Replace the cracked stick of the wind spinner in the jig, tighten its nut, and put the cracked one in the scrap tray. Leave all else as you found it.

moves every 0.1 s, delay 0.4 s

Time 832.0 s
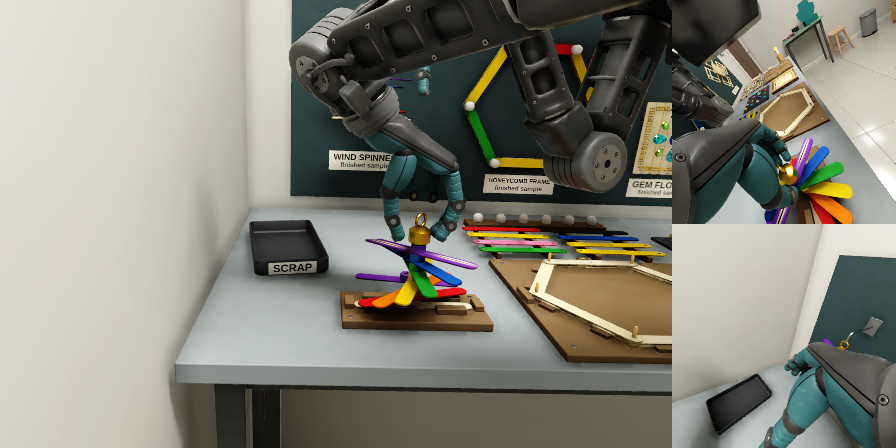C518 R526508448471592473431500572096t515488623i521606624m504606625r487607622e610537459 L530547390501600501401501485035t515478624i524429625m507428625r490460566e560478325

L499500499500496501500t501496499i500501500m500502499
L500500500500488501500t502481494i498510498m499508497r500500498
L500500500500476500500t503475492i498512497m499510496r500500497e505502485
L500500499500464500500t502483495i499508498m499507497
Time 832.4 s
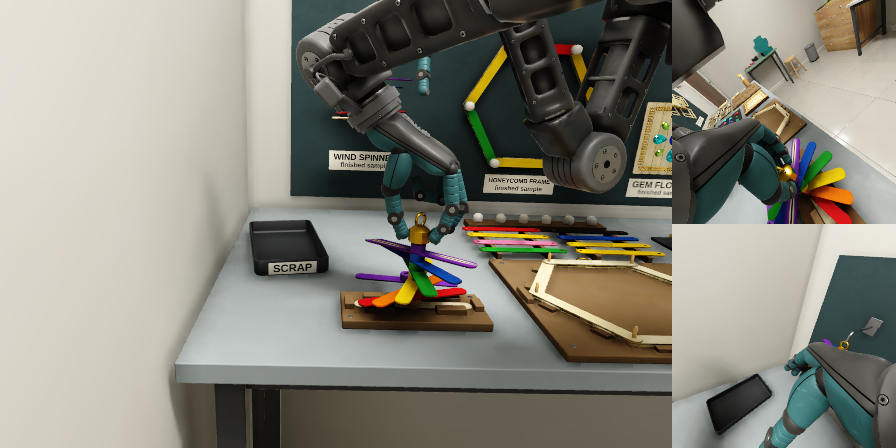C518 R526508448471592473431500572096t515488623i521606624m504606625r487607622e610537459 L530547390501600500401501515024t515472624i524434625m507433625r490460566e558476331

L500501499500454500500t502482494i499509498m500508497r500500497e514503465
L501501499500449500500t502481493i499510497m500509496r500500497
L501500499500447500500t502478492i498513496m500511496
L501500499500446500500t503477492m500512496r500500497e526499456
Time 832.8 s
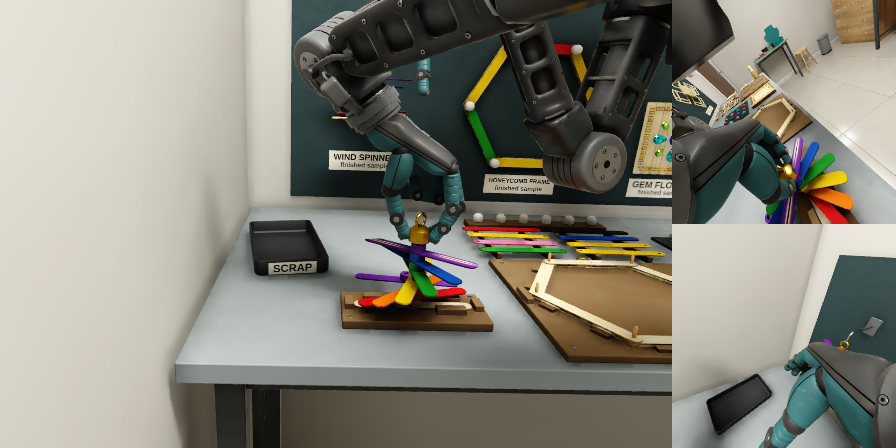C518 R526508448471592473431500572096t515488623i521606624m504606625r487607622e610537459 L530547390500600500400500498018t515469623i523435625m506436624r490460564e559477327

L501500500500446500500t503476491i498513496m500512495
L501500500500448500500t503478492i498512497m500511496r500499497
L501500500500452501500t502480493i498510497m499509496e522488470
L501500500500455501500t502482494i498509497m499508497r500499498
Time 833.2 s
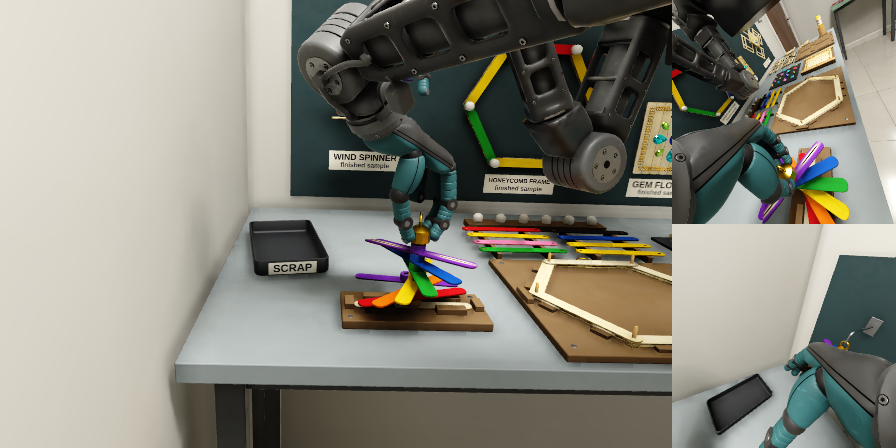C518 R526508448471592472431500572096t515488623i521606624m504606625r487607622e610537459 L530547389500600499424499435017t515468623i524436625m506436624r490460561e565478312

L501501500500459501500t502484495i498508497m499507497r500499499
L501501500501463500500t502486496i499507498m500506498r500499499
L501500500500465500500t502487496r500499499e509501492
L501500500500465499500r500499499
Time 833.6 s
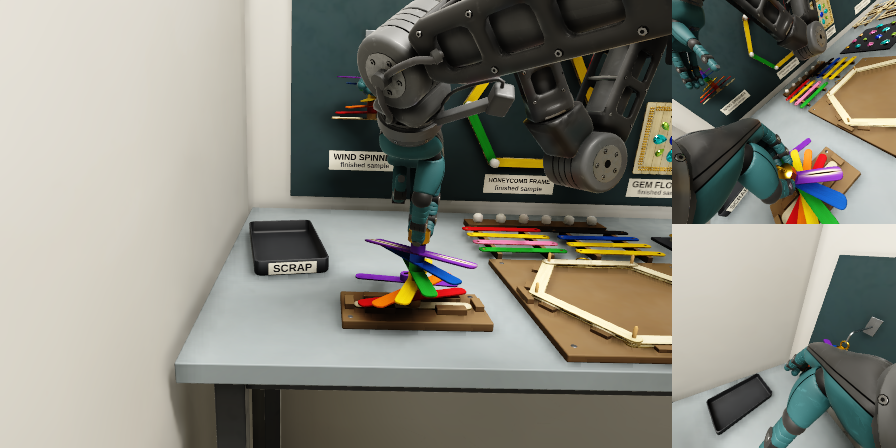C518 R526508448471592472431500572096t515488623i521606624m504606625r487607622e610537459 L530547389500600499486499401017t515469624i524437625m506436625r490459558e575475297

L501501501500465500500
L500501500500463500500
L500501500500458500500
L500500501499453500500e493523514
